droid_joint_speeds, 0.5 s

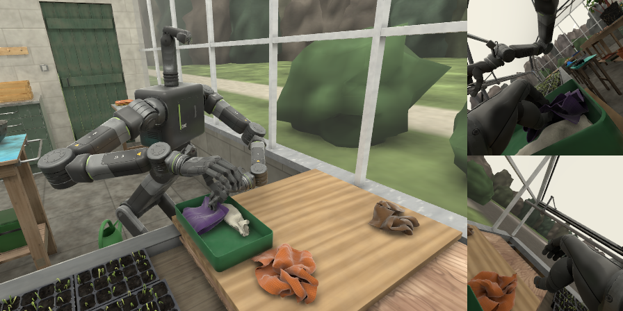R joints -29 72 29 127 12 -31 64, 478 -410 1030, 70 -1 -71, 71 -2 70, 50, tips 15 14 124, 21 79 125, 4 79 126, -12 80 122, -27 81 109. L joints 60 1 -90 66 -33 54 81, 300 -224 834, -37 -57 -74, 40 62 -68, 1, tips 16 -33 125, 22 -50 125, 4 -48 126, -12 -47 122, -28 -90 109. Torso joints 282. Base. Camera 779 -998 1379, -41 84 -36, 90 43 -4

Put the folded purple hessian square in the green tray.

[0.00, 0.00, 0.00, 0.00, 0.00, 0.00, 0.00, 0.48, 0.000, 0.000, 0.000, 0.000, 0.000, 0.000, 0.000, 0.000, 0.000, 0.000, 0.000, 0.000, 0.000, 0.000, 0.000, 0.01, -0.01, -0.01, -0.01, -0.01, -0.01, 0.01, 1.00, -0.002, 0.023, 0.005, 0.003, -0.033, 0.008, -0.001, -0.028, 0.004, -0.002, -0.018, 0.002, -0.001, 0.016, 0.004, 0.000, 0.000, 0.000, 0.000]
